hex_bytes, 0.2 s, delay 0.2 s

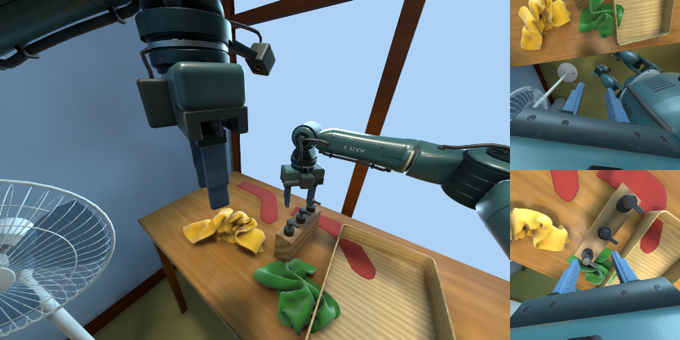R 133 326 420, 1 100 2, 100 -1 10, 59. L -51 110 172, 2 100 0, 50 -1 -87, 39. Base. Camera 546, 0 46 89, 100 0 0

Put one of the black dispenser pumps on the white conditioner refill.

7DF7D28898198007BE771800800800800800800A42800800800
